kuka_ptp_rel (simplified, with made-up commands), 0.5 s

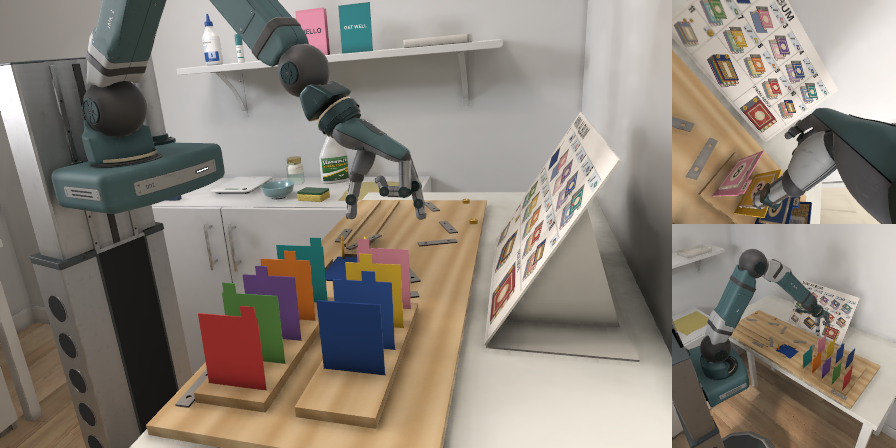R joints 0 28 110 3 -18, 638 5 185, 6 -19 -98, 97 25 1, 61, tips 15 -5 124, 15 99 126, 6 43 74. Torso joints 724. Base. Camera 992 -650 414, -53 79 -31, 84 53 -9

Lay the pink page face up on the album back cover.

PTP_REL {A1 0.40, A2 1.73, A3 1.97, A4 -3.71, A5 -0.62}
GRIP(61.2)
